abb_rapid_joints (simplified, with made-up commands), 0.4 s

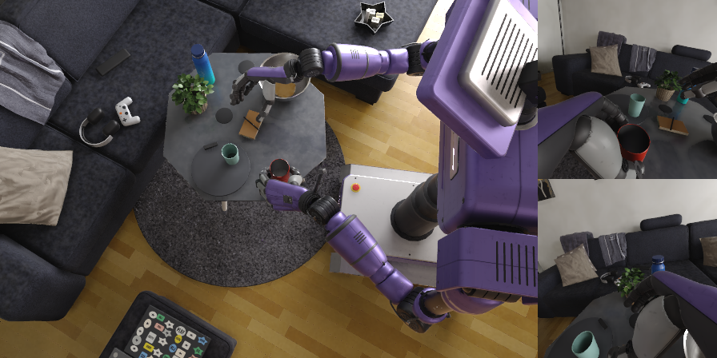R joints 9 22 -13 109 16 -53 66, 796 -274 671, 35 60 -72, 87 -50 0, 105, tips 26 16 218, 37 147 219, 7 147 219, -21 148 213, -48 152 191. L joints 4 11 -39 104 -4 -41 75, 631 -55 553, 16 -69 -70, -97 -23 0, 74, tips 27 -31 218, 37 -133 220, 7 -131 220, -21 -126 213, -48 -129 191. Torso joints 389. Camera 496 531 2266, 10 -30 -95, -99 -16 -5
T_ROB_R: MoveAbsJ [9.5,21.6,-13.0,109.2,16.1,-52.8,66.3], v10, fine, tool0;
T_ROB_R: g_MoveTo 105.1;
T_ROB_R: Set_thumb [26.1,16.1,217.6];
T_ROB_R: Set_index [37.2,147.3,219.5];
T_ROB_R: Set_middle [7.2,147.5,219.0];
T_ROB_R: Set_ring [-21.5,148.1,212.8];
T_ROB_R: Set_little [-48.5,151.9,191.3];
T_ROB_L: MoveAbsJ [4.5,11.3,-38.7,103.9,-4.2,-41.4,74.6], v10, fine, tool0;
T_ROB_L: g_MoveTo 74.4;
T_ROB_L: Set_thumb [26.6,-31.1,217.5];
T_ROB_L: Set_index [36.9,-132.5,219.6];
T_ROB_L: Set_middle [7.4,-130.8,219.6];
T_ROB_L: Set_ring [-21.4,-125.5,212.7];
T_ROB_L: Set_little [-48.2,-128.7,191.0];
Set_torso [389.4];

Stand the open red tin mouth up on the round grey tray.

T_ROB_R: g_MoveTo 105.2;
T_ROB_R: Set_thumb [26.2,15.9,217.6];
T_ROB_R: Set_index [37.2,147.5,219.5];
T_ROB_R: Set_middle [7.2,147.7,219.1];
T_ROB_R: Set_ring [-21.5,148.3,212.9];
T_ROB_R: Set_little [-48.4,151.8,191.3];
T_ROB_L: MoveAbsJ [4.7,11.3,-38.6,104.7,-3.9,-42.4,74.4], v30, fine, tool0;
T_ROB_L: g_MoveTo 59.9;
T_ROB_L: Set_thumb [27.6,-47.8,215.5];
T_ROB_L: Set_index [36.6,-121.7,218.4];
T_ROB_L: Set_middle [7.4,-125.0,218.4];
T_ROB_L: Set_ring [-21.4,-125.4,212.8];
T_ROB_L: Set_little [-48.1,-128.5,191.0];
